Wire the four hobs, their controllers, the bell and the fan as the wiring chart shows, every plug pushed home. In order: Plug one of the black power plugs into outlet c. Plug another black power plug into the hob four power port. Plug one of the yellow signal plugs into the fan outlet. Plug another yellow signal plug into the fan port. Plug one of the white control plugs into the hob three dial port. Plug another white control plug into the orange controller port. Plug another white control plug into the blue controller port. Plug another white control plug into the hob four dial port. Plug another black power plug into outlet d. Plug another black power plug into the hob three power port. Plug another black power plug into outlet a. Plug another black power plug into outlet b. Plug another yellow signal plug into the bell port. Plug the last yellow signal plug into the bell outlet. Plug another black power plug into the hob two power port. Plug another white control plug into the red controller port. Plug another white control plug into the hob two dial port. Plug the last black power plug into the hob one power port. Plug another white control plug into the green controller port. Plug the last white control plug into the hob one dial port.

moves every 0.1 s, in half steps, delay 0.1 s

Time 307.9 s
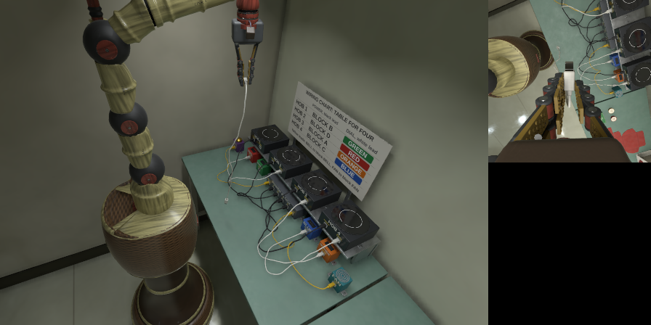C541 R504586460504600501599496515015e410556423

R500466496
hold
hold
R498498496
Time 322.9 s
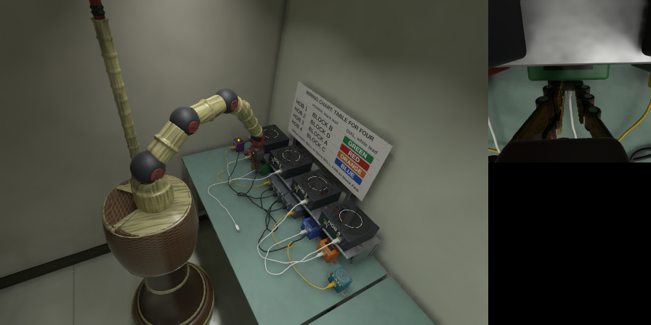C541 R533781557504600503546501411015e484632501

R496494494500500500535
hold
hold
hold
hold
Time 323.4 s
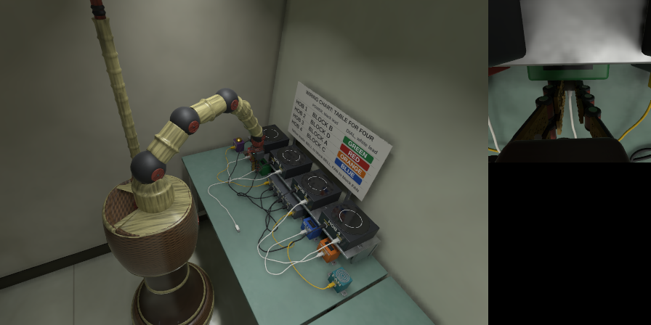C541 R533781556504600503546501411018e484632501

hold
hold
hold
hold
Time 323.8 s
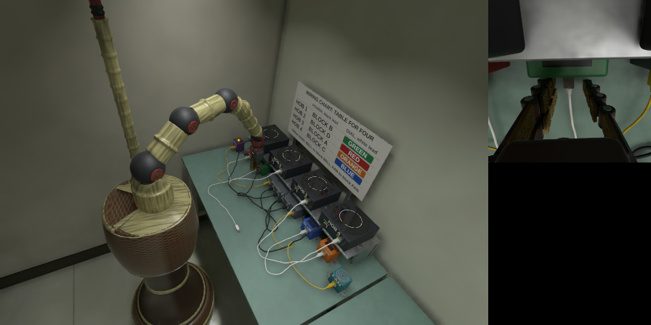C541 R533781556504600503546501411050e484632501

R498496498
R498486498
R496470496500502500500
R491448489500506500500
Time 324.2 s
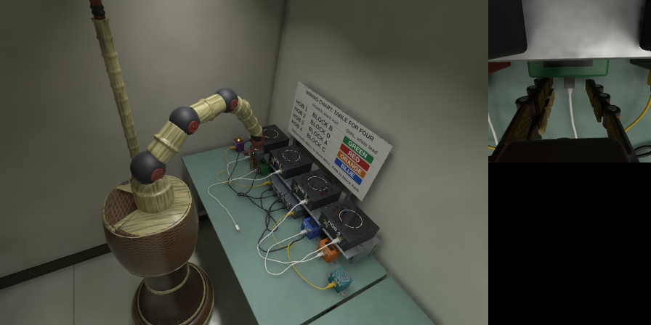C541 R533779556504600503546501411050e483630501

R482428475500514500500
R473420454500524500500
R461428431500532500500
R456444413500538500500
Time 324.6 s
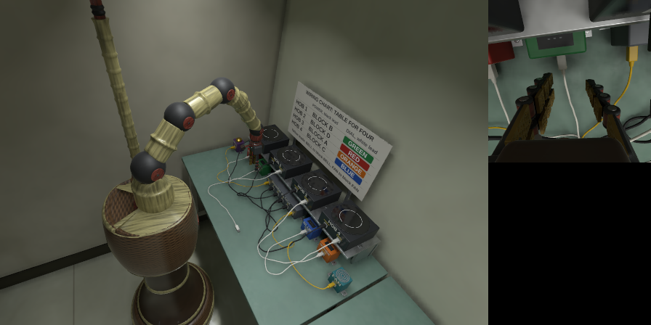C541 R528766550505600503534501406050e480619497

R455456405498542502500
R457468401498544502500
R459478399498548502500
R461484398498550502500
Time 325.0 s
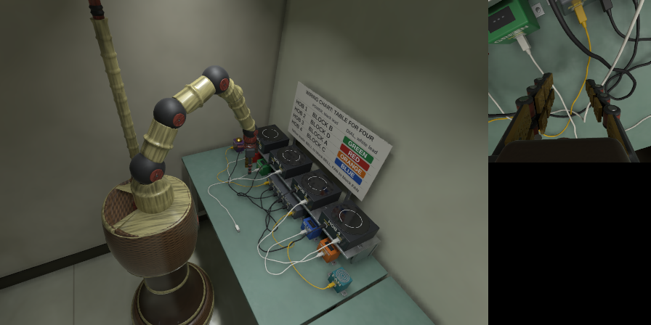C541 R518757527506600501499501400050e473600484

R465488398498550500500
R465492398498550500500
R467496398498550502500
R471500398498550502500
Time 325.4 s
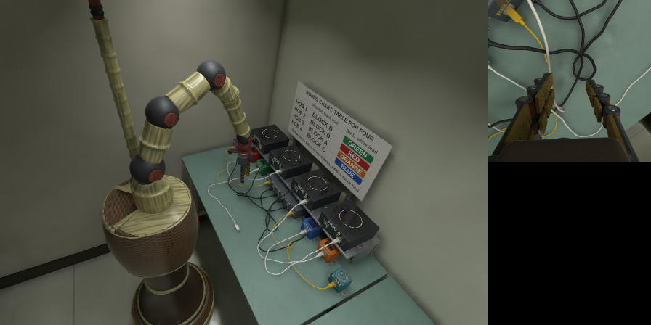C541 R512756509505600499467501406050e471595476

R473504396498552500500
R475508396498550500500
R477512393498548500500
R481516393498546500500
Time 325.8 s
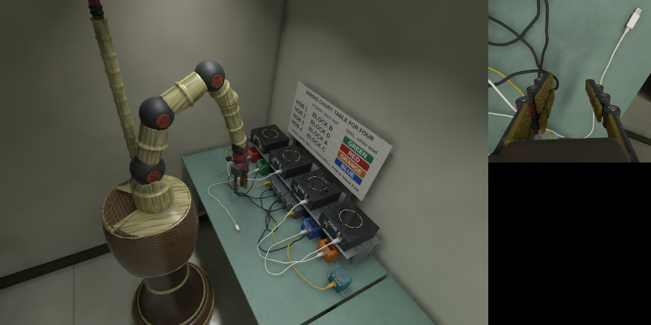C541 R506758484504600497432501427050e471591464

R484520393500546500500
R491526394500542500500
R495532396498536500500
R500534408498530500500
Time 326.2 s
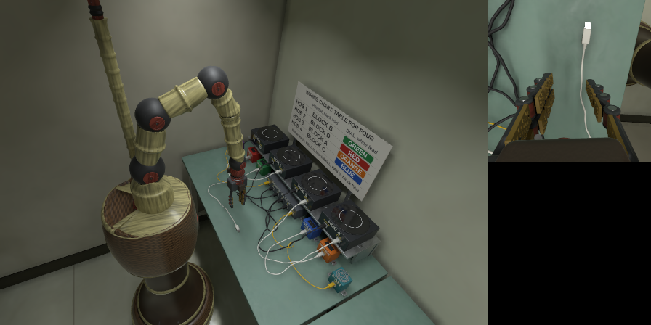C541 R503764462503600496413500451050e476594453

R507536423498522500500
R508534447498514500500
R506530470498508498500
R505518486498504498500
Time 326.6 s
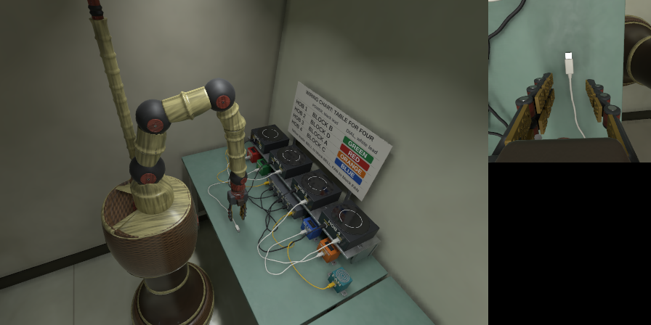C541 R504771451501600496407500463050e481599447

R502506496
hold
hold
hold
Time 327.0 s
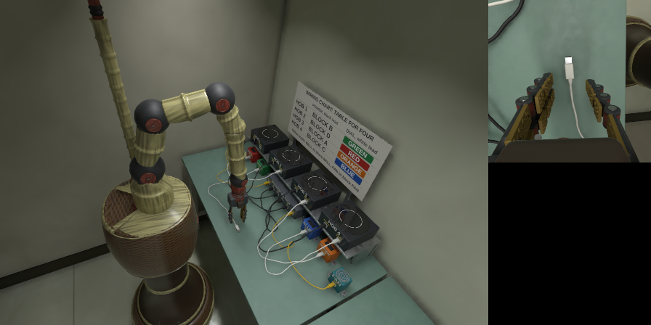C541 R505773450502600495407500463050e481602446

R500516494500498500480
R499534492500494500500
R497548492
R500548494
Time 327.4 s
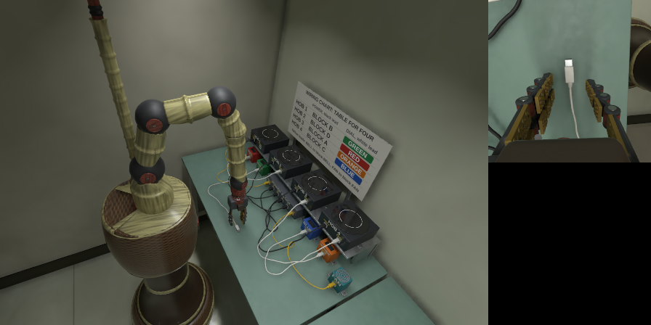C541 R505779450502600495408499461050e483608446

R498540496500498498500
R498526496
R498510498
R498502498
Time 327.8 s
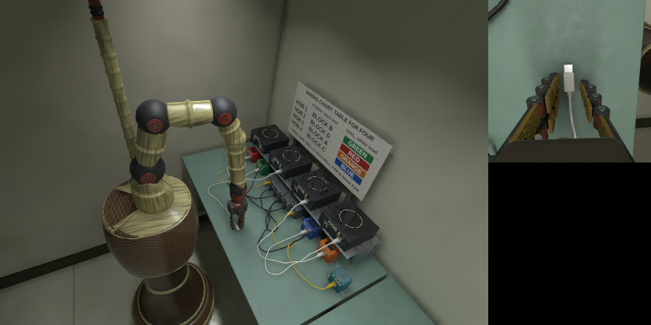C541 R505786449502600495408500460030e483614446

hold
R498500498
R498500498500500500470
hold
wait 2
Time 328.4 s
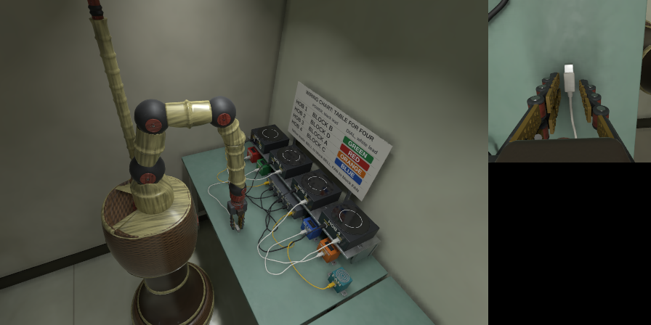C541 R505786449503600495408501460030e482614445

hold
hold
hold
hold
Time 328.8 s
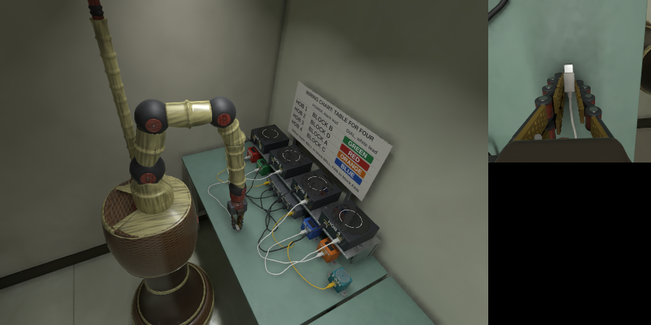C541 R505786449503600495408501460016e482614446

hold
hold
R498496498
R498480498500498500500
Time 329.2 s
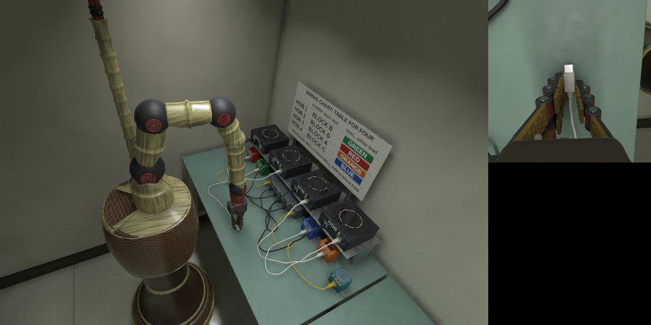C541 R505786449503600495408500460015e482614446

R500458500500496500500
R501428510500490500500
R500408524500482502500
R501402546500474502500
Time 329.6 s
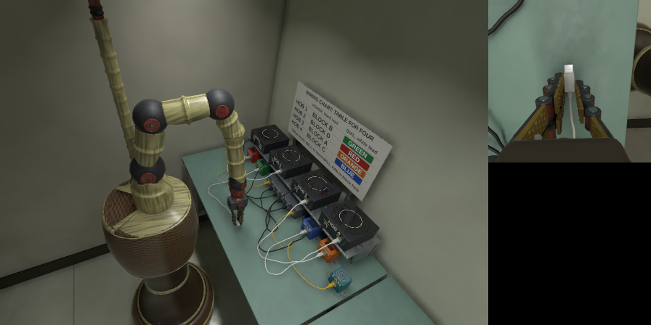C541 R505772452504600495412501453015e479602447

R501408566500470502500
R502418584500466502500
R503428594500462502500
R503440602500460502500
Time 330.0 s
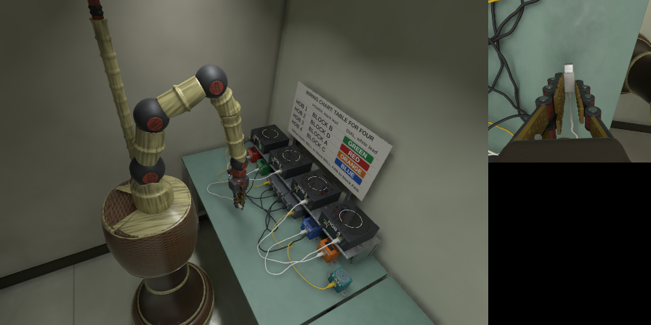C541 R506755468505600495426500433015e472587454

R503448606502458502500
R504458608502456502500
R506464610502454502500
R506470610502454502500
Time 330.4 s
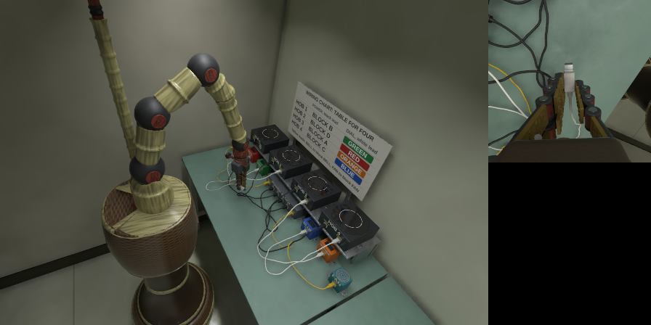C541 R507746491505600497450500413015e466584463

R506474612502454502500
R506480614502454500500
R508484614502454500500
R508488614502454500500
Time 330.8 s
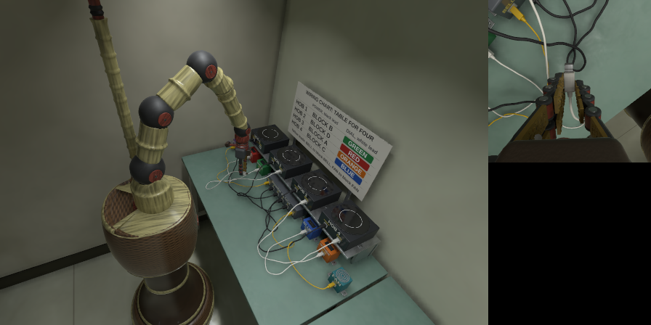C541 R509742516506600498482499402015e464586474

R508494614502454502500
R510498616502456500500
R514502615502458500500
R516506615502460500500
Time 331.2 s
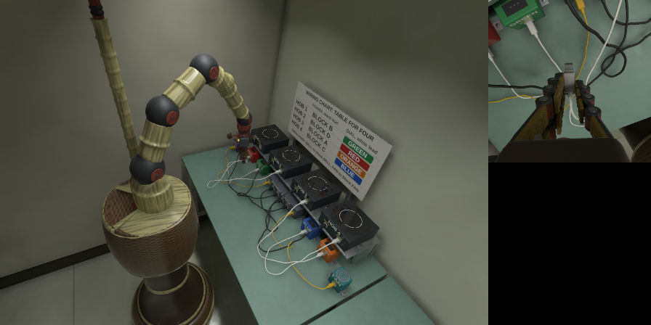C541 R511742537505600500510499401015e464592482

R520512613502464500500
R526516608504468500500
R535518602504472500500
R544516581504478500500
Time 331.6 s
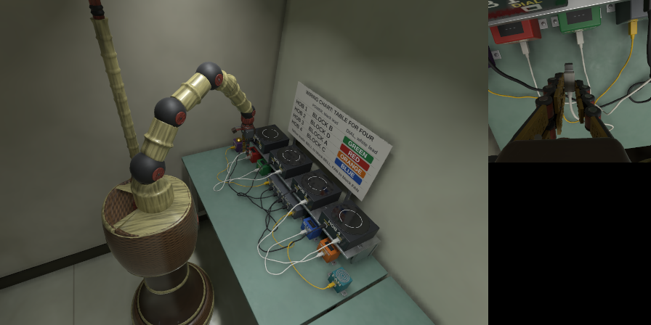C541 R518746564504600501538499407015e468607498

R550510557502486498500
R546502531502494498500
R533496516
R516494505
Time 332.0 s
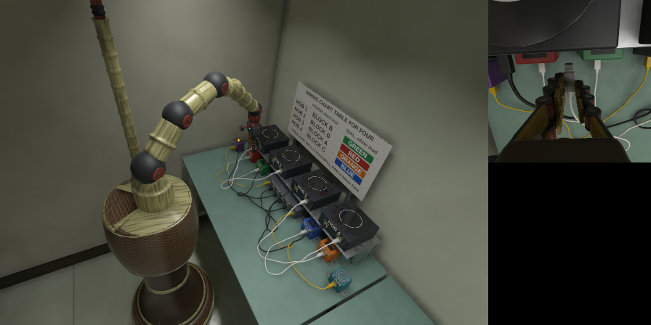C541 R527748573504600502544500410015e473616502

hold
hold
R504496502502498500500
R510496503502496502500
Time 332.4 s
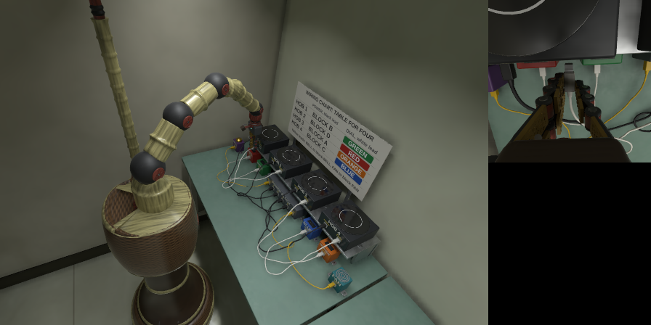C541 R528748574505600502544500410015e474617503

R519496507
R523496506
R514496503
hold
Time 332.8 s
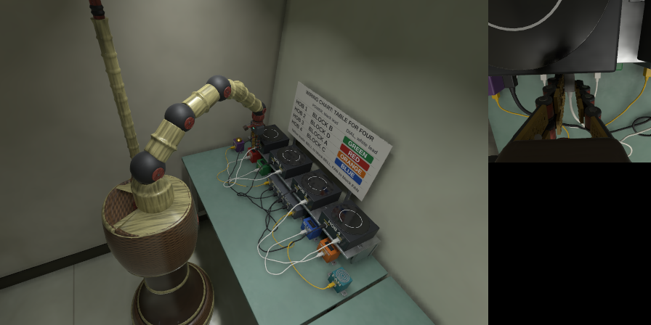C541 R531748575503600502545501411015e476620503

hold
hold
R512494505
R521494509
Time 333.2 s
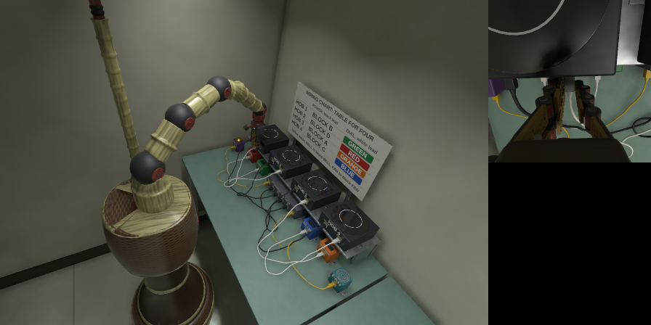C541 R531748575503600502545501411015e476620503

hold
R514494505
hold
hold
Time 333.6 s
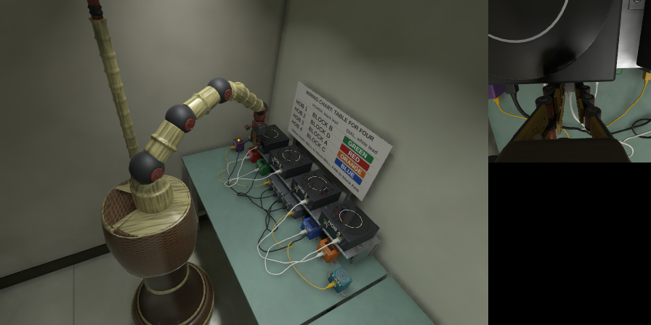C541 R533748576503600502545501411015e477622504

R502494500
R496494496
R494494496
hold
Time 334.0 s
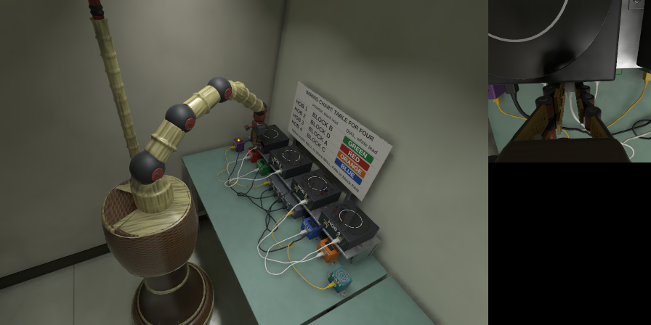C541 R533748576504600503545501411015e477621503

hold
R496494496500500500535
Re507504510
hold
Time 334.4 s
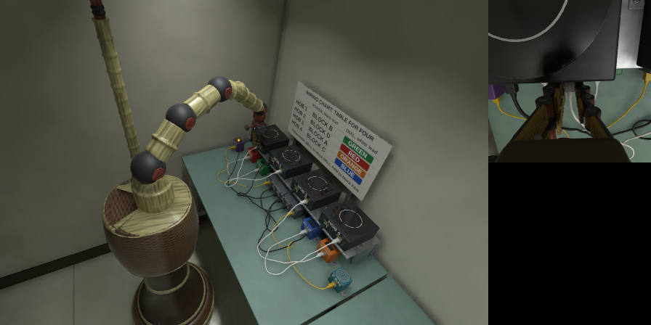C541 R533748576504600503545501411015e476620503

hold
hold
hold
hold
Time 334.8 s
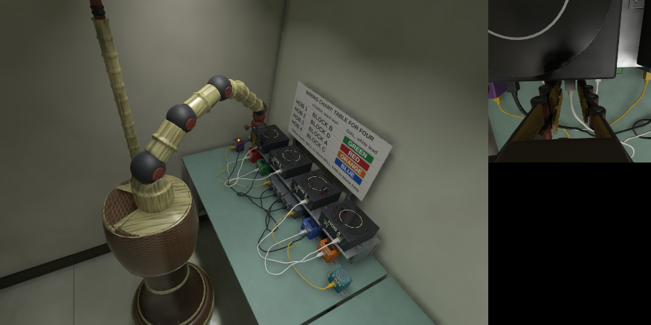C541 R532748576504600503545501411028e476619504

hold
R500496496
hold
R498486496
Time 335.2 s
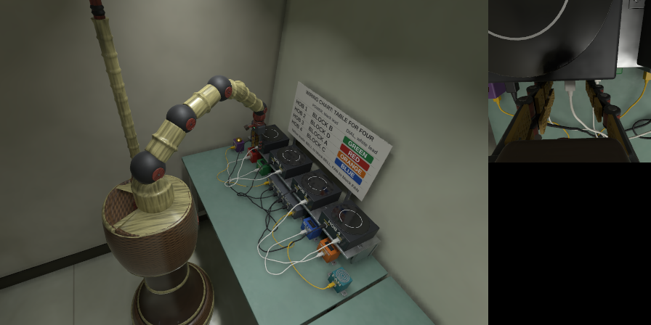C541 R532748576504600503545501411050e476619504

R496470496
R496456496
R493452492
R481456483
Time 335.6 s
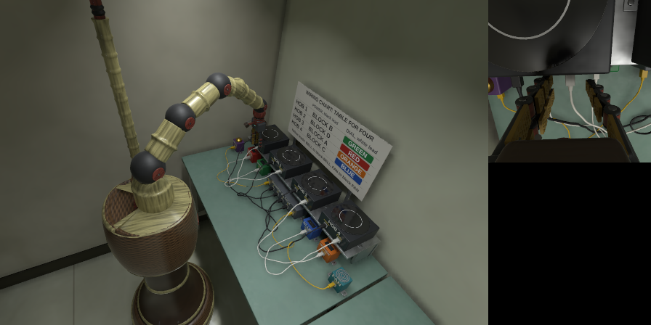C541 R532741576504600503545501411050e475615502

R462458469
R441462454
R426466441498500502500
R415470436
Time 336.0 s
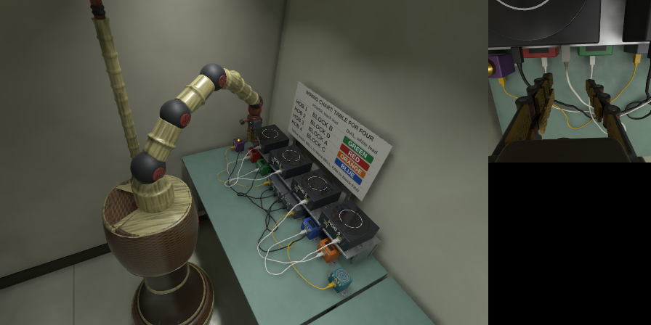C541 R523735569504600503545501411050e470605498

R413472438
R411472438498500502500
R413470438496500504500
R413464438
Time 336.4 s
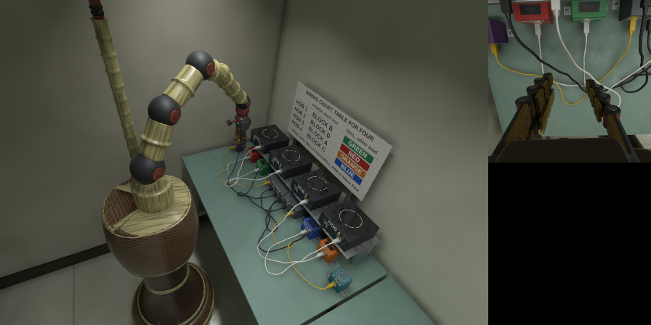C541 R502728554503600502545501411050e457588487

R415462438496500504500
R415460438
R418458440
R424458445498500504500
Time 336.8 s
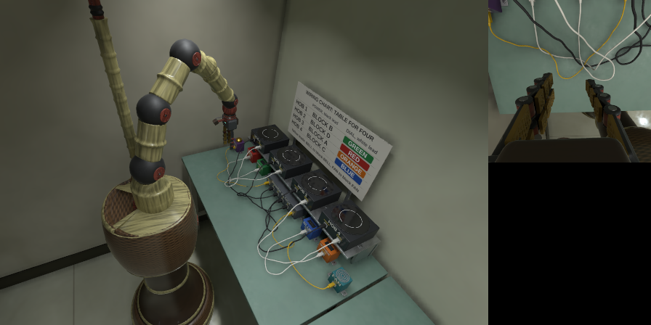C541 R485721541502600501545500411050e446577476

R435462452
R449472461
R464478472
R479486483
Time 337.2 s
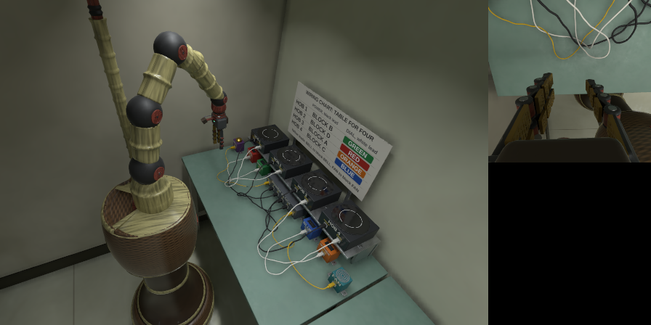C541 R473715533501600501545501411050e438571467

R491492493
hold
hold
hold
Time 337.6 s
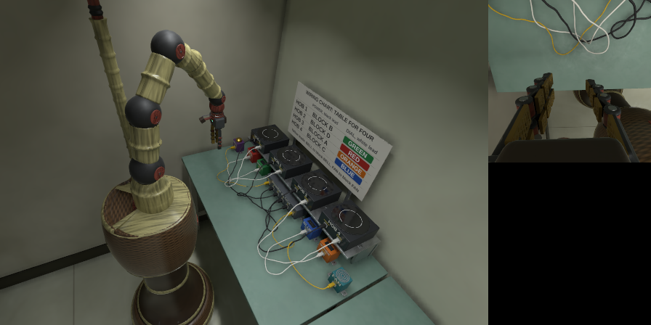C541 R473714533500600500545500411050e438570466

Re507500516
hold
hold
hold
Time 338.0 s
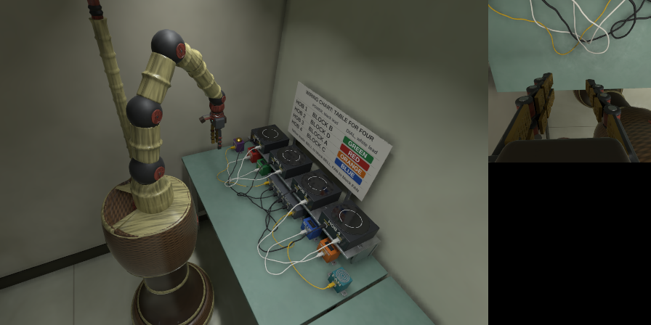C541 R472714533500600500545500411050e438570467

hold
hold
hold
hold
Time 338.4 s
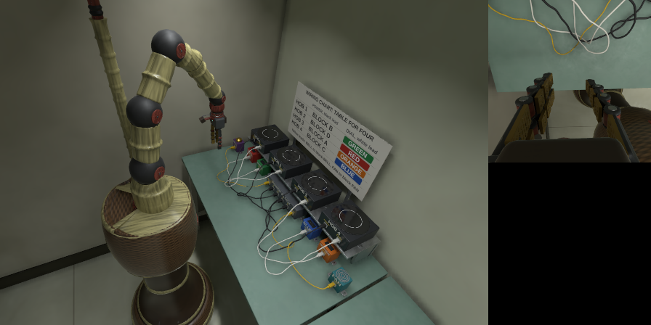C541 R472714533500600500545500411050e438570467

hold
hold
hold
hold
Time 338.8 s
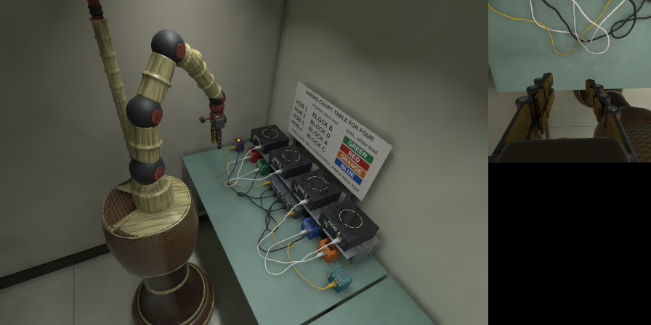C541 R472714533500600500545500411050e438570467

done
